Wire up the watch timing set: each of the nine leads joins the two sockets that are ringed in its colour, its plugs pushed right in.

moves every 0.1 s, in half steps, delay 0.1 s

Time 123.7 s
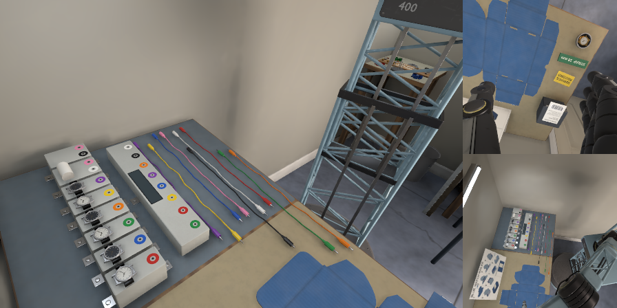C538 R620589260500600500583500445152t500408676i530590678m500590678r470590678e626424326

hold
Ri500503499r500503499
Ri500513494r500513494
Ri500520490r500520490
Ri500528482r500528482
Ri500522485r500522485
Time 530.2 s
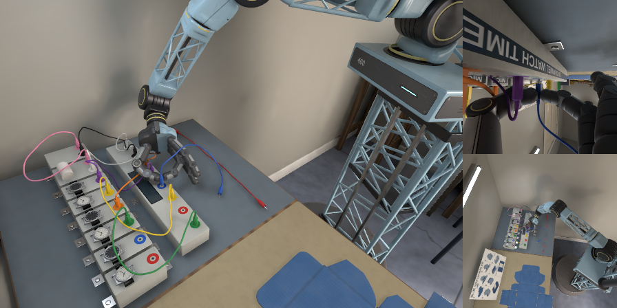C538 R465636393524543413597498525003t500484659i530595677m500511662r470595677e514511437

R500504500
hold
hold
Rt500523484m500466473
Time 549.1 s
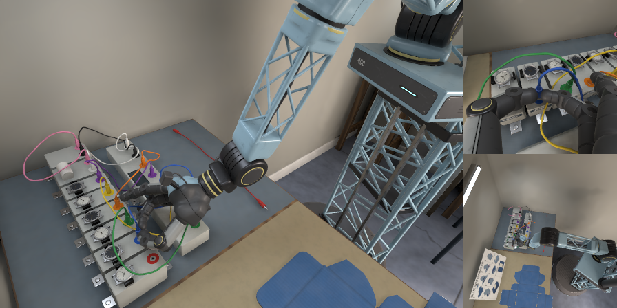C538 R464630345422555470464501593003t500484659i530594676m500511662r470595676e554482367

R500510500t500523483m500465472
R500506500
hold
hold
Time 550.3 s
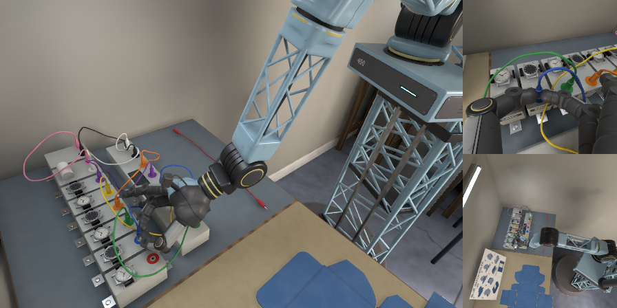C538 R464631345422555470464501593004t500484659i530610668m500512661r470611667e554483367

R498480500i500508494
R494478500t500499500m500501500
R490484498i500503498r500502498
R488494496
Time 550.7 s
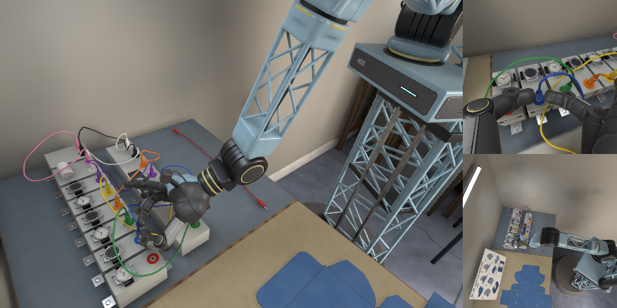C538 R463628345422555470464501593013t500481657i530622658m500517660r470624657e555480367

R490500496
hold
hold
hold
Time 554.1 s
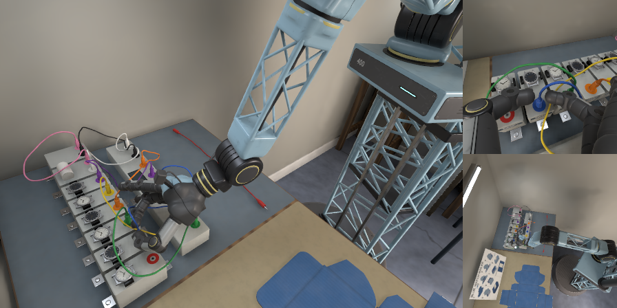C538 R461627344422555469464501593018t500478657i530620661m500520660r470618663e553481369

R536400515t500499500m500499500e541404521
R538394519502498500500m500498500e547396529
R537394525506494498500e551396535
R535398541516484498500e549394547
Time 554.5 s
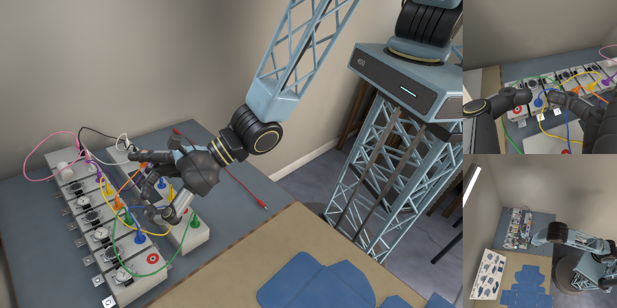C538 R469606347422555469463500593022t500476657i530625657m500521660r470625657e561462373

R532410561526476499500
R522434587534470497500
R511458604536468497500
R501484616538466497500e490456574
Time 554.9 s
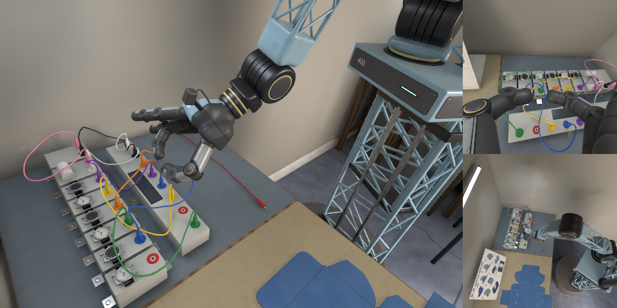C538 R475590361429562467447484584021t500476658i530625657m500521660r470625657e569442385

R495502620540464495500e480472568
R493510618542464495500
R491512614542464497500
R491512610540464497500
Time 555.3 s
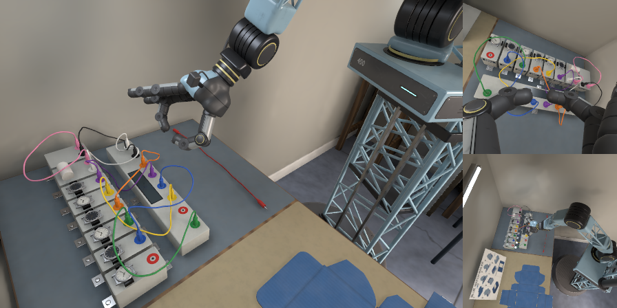C538 R474590385438573469428464560021t500476658i530625657m500521660r470625657e566435399

R491510608540464495500
R491510608540466495500e483492546
R493512606542466495500e485498534
R493512602542464495500e483500530
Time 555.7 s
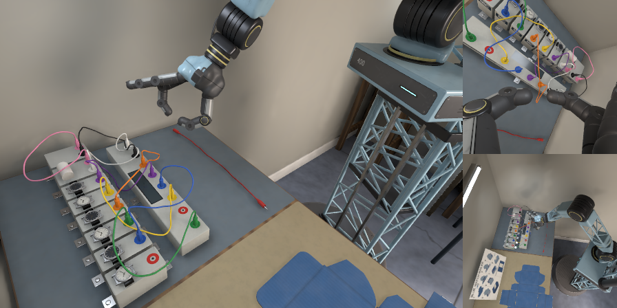C538 R473592408447582477416453527021t500476658i530625657m500521660r470625657e562433410

R491512602542464497500e483502528
R491512606540466497500e483506522
R495514604540466497500e484510514
R493512604542464497500e482514504
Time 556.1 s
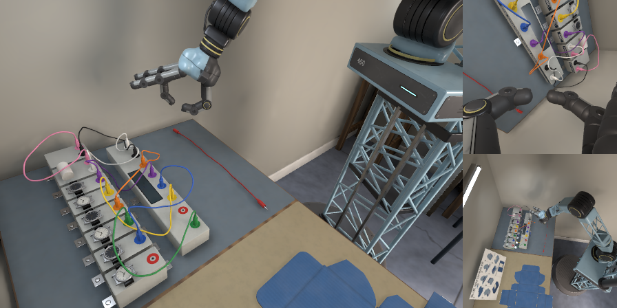C538 R472595430454588489412453490021t500476658i530625657m500521660r470625657e558434415

R493514606542464497500e480522491
R491522608540466497500e473536475
R491534606540468497500
R488552594538468497500e451570461
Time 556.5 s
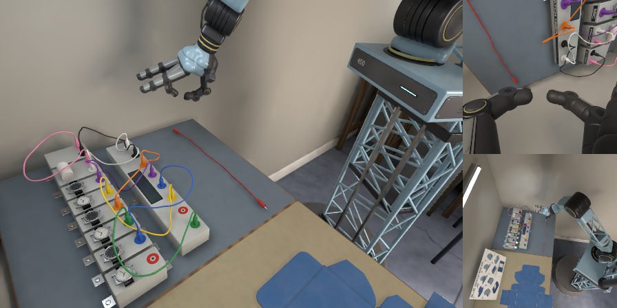C538 R470599452457590503419463455021t500476658i530625657m500521660r470625657e553438415

R484568582536470497500e443582466
R482582568532474497500e441598462
R481590550530476499500e443612450
R479598535522482501500e447620453
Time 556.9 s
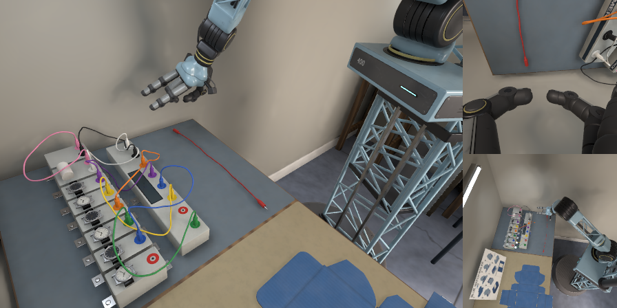C538 R467614469457589516431479431021t500476658i530625657m500521660r470625657e542455409

R477604527512492502500
R479604525504498502500
R479596521
R484576518
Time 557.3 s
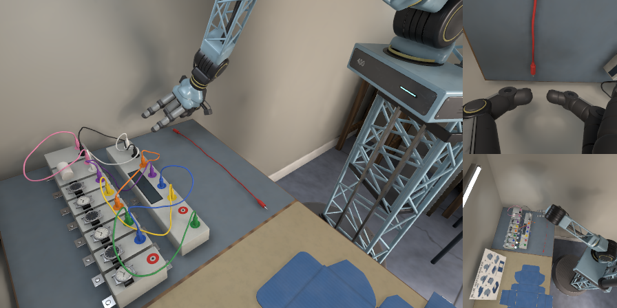C538 R462635475456587520436485425021t500476658i530625657m500521660r470625657e531479403

R488554512
R494528504
hold
hold
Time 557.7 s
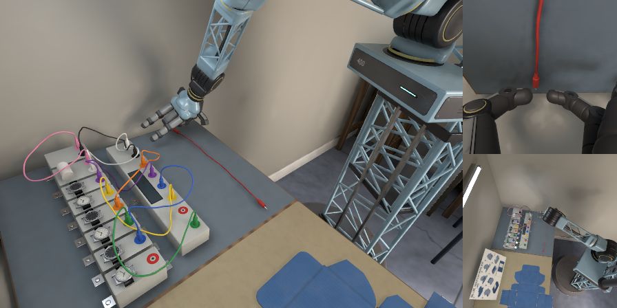C538 R460645477456587520435484425021t500476658i530625657m500521660r470625657e526491403

R500500500
hold
R500504502
R502506502
R504510502500502500500
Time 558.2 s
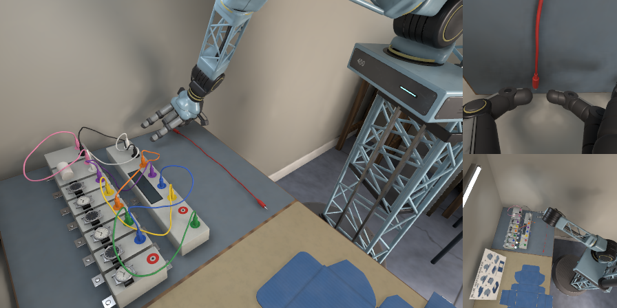C538 R460645478455587520435484425021t500476658i530625657m500521660r470625657e526492403

R504510502
R502512502
R500512502
R500512500
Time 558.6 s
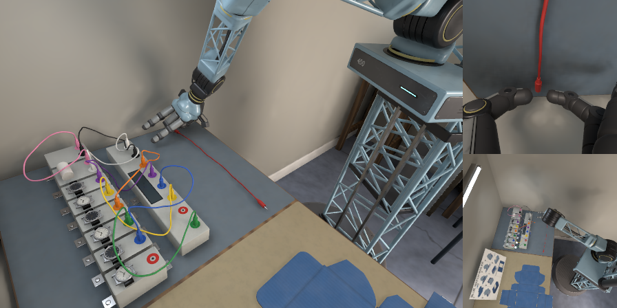C538 R461647478456587521435484426021t500476658i530625657m500521660r470625657e526494403

R500510500
R500510500
R500510500
R500510500
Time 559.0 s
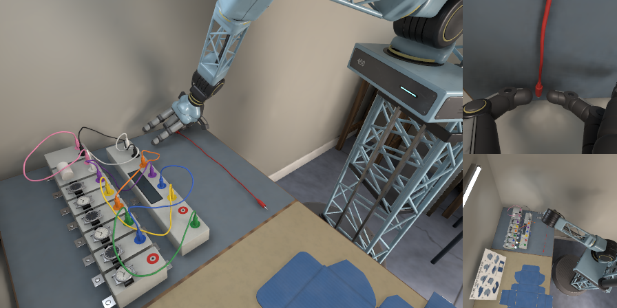C538 R461649478456587521435484426021t500476658i530625657m500521660r470625657e525497402

R500500500
Rt500500501
hold
hold
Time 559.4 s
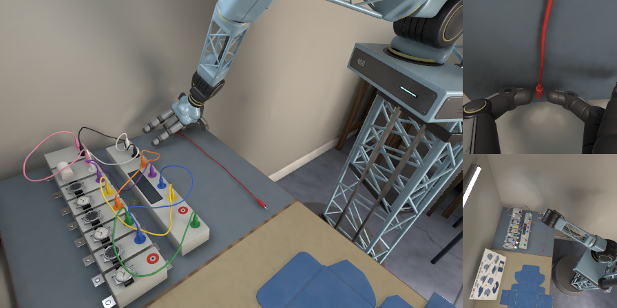C538 R461650478456587521435484426021t500477657i530625657m500521660r470625657e525497402

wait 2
Rm500499500
Rt500503501m500496500
R500502500t500505501m500495500
Rt500505500m500495500
R500504498t500504500m500495500
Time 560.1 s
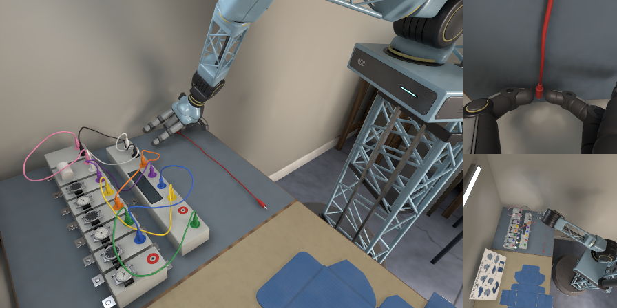C538 R461650478456587521435484426014t500480658i530625657m500517660r470625657e525497402

Rt500503500m500495500
Rt500503500m500495500
Rt500503500m500495499
Rt500504500m500495499
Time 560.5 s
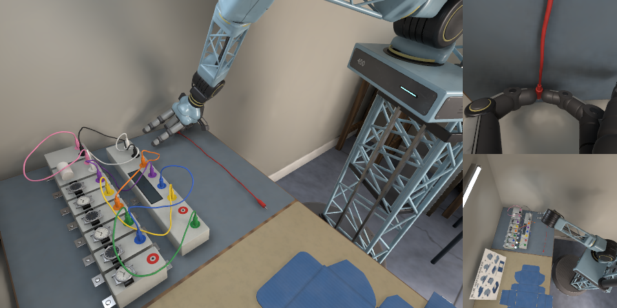C538 R461650478456587521435484426005t500483658i530625657m500512660r470625657e525497402

Rt500500499m500498499
R498504500t500502498i500497502m500494496r500497503
R498502500i500494505m500493496r500494505
R500496500t500504498m500492496
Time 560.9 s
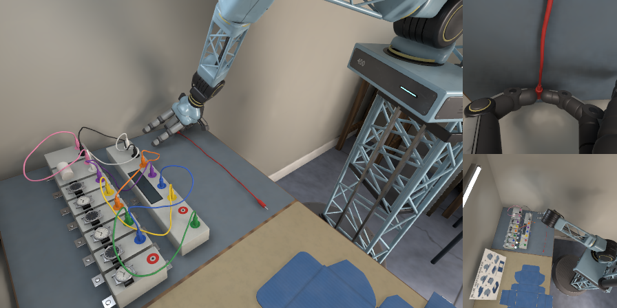C538 R461650478456587521435484426005t500483657i530623659m500511660r470624658e525498402

R500486500t500505498i500493506m500491496r500496503
R500468502i500494505m500491495r500495503
R498450500498502500500t500507497i500494504m500490495r500494505e510446512
R498422494490508500500m500489494r500492506e518418518
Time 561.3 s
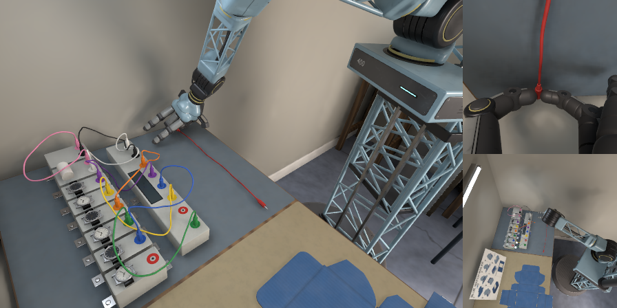C538 R461646478455587521435484426004t500483658i530616665m500511660r470616663e526494403

R500402484482516502500t500508496i500496503r500492505e528400519
R505400464476522501500i500493504m500487493r500496503e535390525
R508416442472524501500t500509495m500486492r500496502e539384539
R508438420468526503500i500496502r500496502e537396547
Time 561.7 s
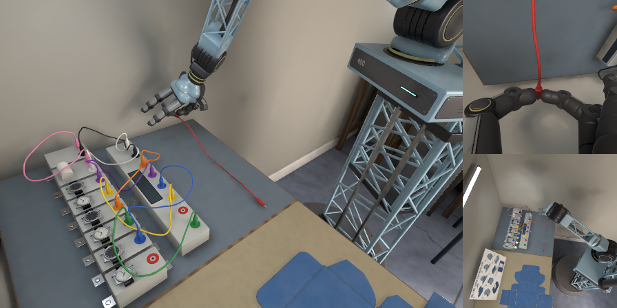C538 R461627472456589514427474437004t500483658i530609669m500511661r470610669e531476406

R513458402464530503500t500510495m500485491r500498501e533416541
R515474390462532503500t500510494m500484490
R515484384462532503500t500511494i500501499
R515490384460532503500i500502499m500483489r500501499
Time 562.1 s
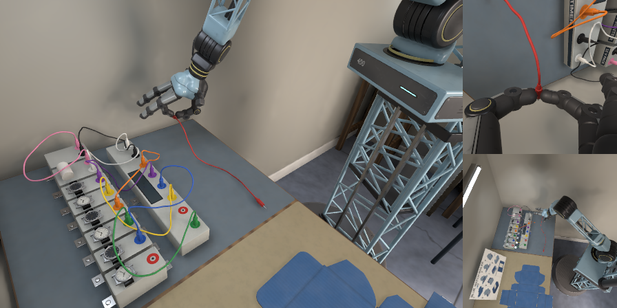C538 R464619452455589501417459463004t500484658i530606670m500511661r470607670e538458412

R517492386458534503500t500511493m500482489e516474504
R515490386456534505500e516482494
R517490386458534505500t500512492i500499501m500481488e514488486
R515490388458534505500t500513492m500480487r500499501e514492484
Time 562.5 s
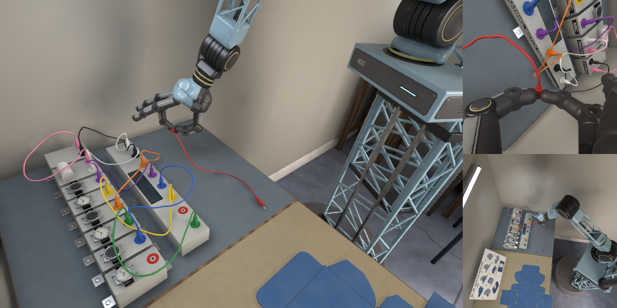C538 R467617427451586487413450498004t500484658i530609669m500511661r470608669e542452412

R515490388458534505500e513496478
R517494388458534505500t500514491i500498501m500479486r500498501e511502472
R517492386458534505500e511504466
R517492386458534505500i500498501m500477485r500498501e513508462
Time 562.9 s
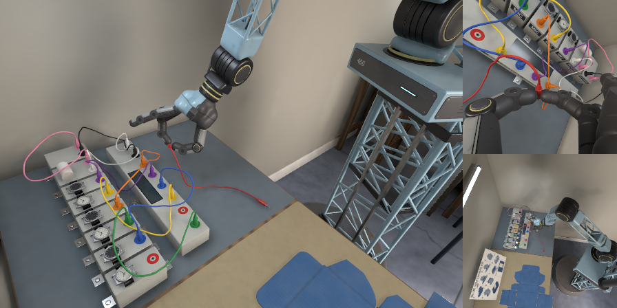C538 R470615404443579476419452535004t500484658i530607670m500511661r470606670e546451407

R517492386458534505500e513512458
R517492386458534505500t500515490i500498501m500476484r500498501e515514454
R517490384458534505500e517516448
R517490382460532505500t500516489i500497501m500475482r500498501e519520446
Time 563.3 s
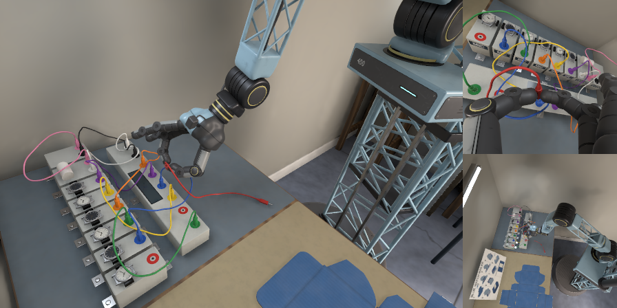C538 R473613380434568469434466567004t500484658i530605671m500511661r470604671e549453398

R517490382462532505500e522522443
R517494382464530505500t500517488i500498501m500474481r500498502e522526441
R517496382464530505500e522530439
R511516388466528505500t500518488i500498501m500473480r500497502e514548438
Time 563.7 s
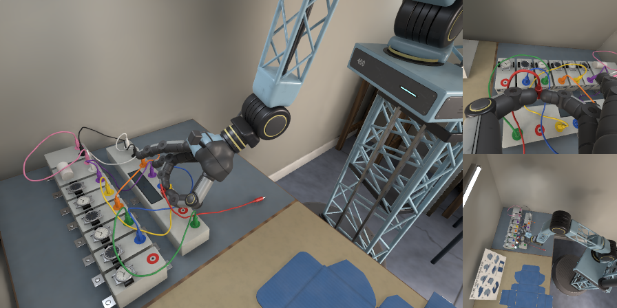C538 R476611355425558469453485587004t500484658i530602672m500511661r470603672e553457386

R503538398470526503500t500519488i500498501m500471479e502568440
R488560426476520503500e485584452
R475572453482516504500t500520487i500498501m500470478r500498501e475590465
R471562475490508502500t500521486i500498502m500469476r500498501e474574481
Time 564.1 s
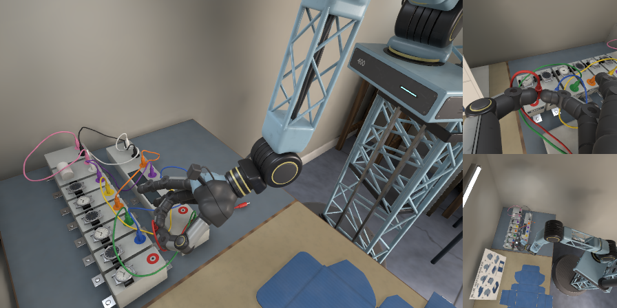C538 R475619337418550472469503595004t500484659i530600673m500511661r470600674e554470375

R472536481
R484512490t500522485i500497501m500467475r500497501
R496504498t500521485i500497501m500468475
Rt500518488i500496502m500472480r500495502
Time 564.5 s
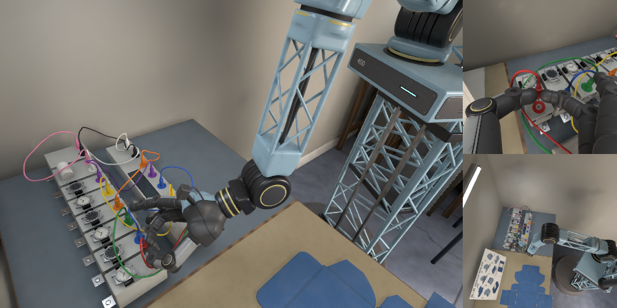C538 R471626333417548472471505596003t500484659i530597675m500511662r470597675e550481372

Rt500515490i500493503m500476484r500493503
Rt500512492m500481488
Ri500497501r500498501
Ri500501499r500501499
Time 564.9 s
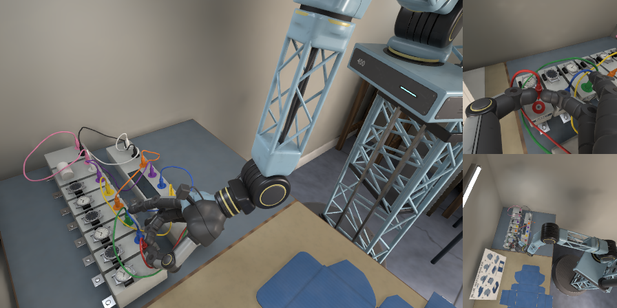C538 R471626333417549472471505596003t500484659i530591678m500511662r470591678e550481372

R504502500500500504500
R514510502504500512500
R520516505506500514500i500502499r500502499
R514516502504500510500t500513492m500480487
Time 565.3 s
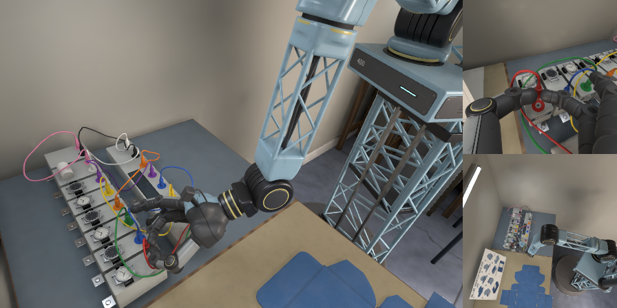C538 R472628334415545473471502596003t500484659i530593677m500511662r470592677e551483370

R502510504m500481488
R500508502
R500508500r500501500
R502508498
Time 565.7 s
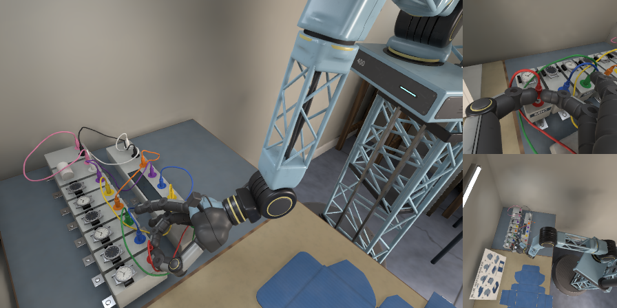C538 R473630334413543473471500596003t500484659i530594676m500511662r470593676e552487367

R500506500
Ri500501500m500480487
Rt500515490m500476484
Rt500517488m500473481
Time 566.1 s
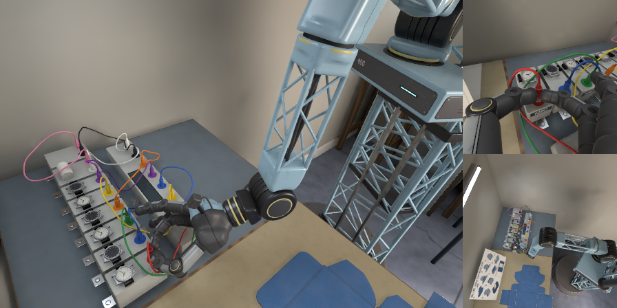C538 R473630334413542474471500596003t500484659i530595676m500511662r470594676e551488367

Rt500519487m500471478
Rt500522485m500467474
R500506500t500523483m500466472
R500510500
R500512500
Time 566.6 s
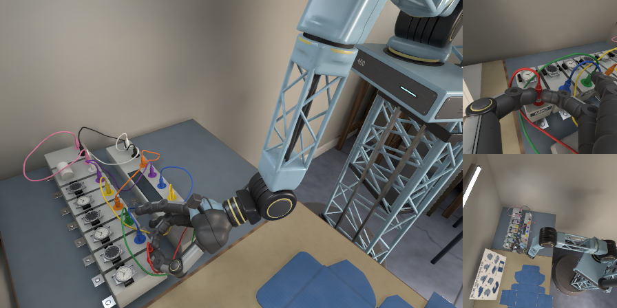C538 R473631334413542473471500596003t500484659i530595676m500511661r470594676e551488367

hold
R500506500
hold
hold
